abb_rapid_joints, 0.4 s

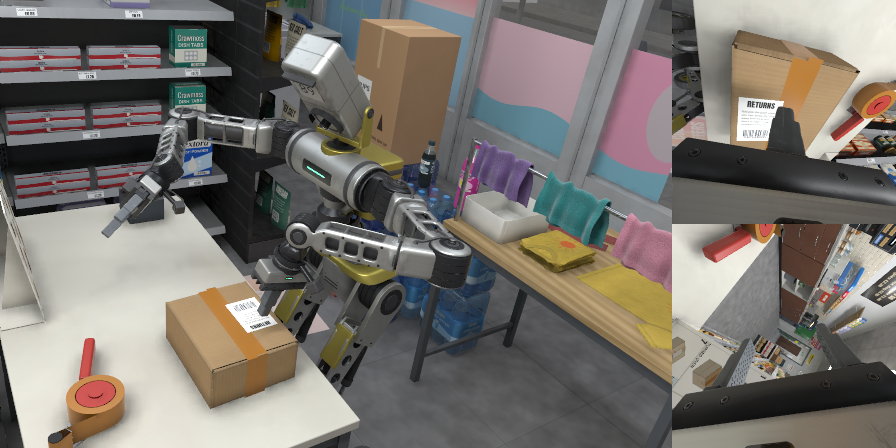R joints 90 47 -93 108 29 -34 -62, 598 -90 271, 83 47 -31, -10 67 74, 80. L joints 100 70 -96 124 -91 74 -39, 405 236 177, 25 -19 -95, 97 -3 26, 0. Torso joints 378. Base. Camera 1025 1114 956, -59 -66 -46, -78 62 12
T_ROB_R: MoveAbsJ [90.5,47.3,-93.3,107.7,28.6,-34.1,-62.5], vmax, fine, tool0;
T_ROB_R: g_MoveTo 79.6;
T_ROB_L: MoveAbsJ [99.5,70.3,-95.6,124.2,-90.6,73.6,-38.6], vmax, fine, tool0;
T_ROB_L: g_MoveTo 0.0;
Set_torso [377.6];
Set_base [0.0,0.0,0.0];

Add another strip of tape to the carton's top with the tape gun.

T_ROB_R: MoveAbsJ [87.6,47.2,-87.3,103.6,54.0,-35.2,-56.3], vmax, fine, tool0;
T_ROB_L: MoveAbsJ [99.7,70.3,-95.4,124.1,-90.3,73.8,-38.7], vmax, fine, tool0;
Set_torso [375.8];
